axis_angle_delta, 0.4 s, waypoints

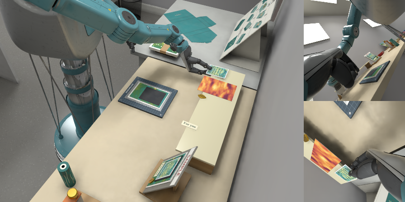R 619 -44 76, 94 -34 0, 0 1 -100, 0, tips 15 41 125, 24 53 126, 7 54 126. L 283 25 92, 35 -74 -57, -24 52 -82, 0, tips 21 -44 80, 17 -48 124, 6 -43 74. Base. Camera 441 -908 764, -5 68 -73, 99 10 3

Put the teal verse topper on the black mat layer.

right position: -0.4 0.1 1.1; thumb: 0.1 0.7 -0.2; index: -0.1 -0.3 -0.1; middle: 0.0 -0.3 -0.1
left thumb: 0.0 -0.1 0.0; index: 0.0 0.0 0.1; middle: 0.0 0.0 0.0
base: 0.0 0.0 0.0
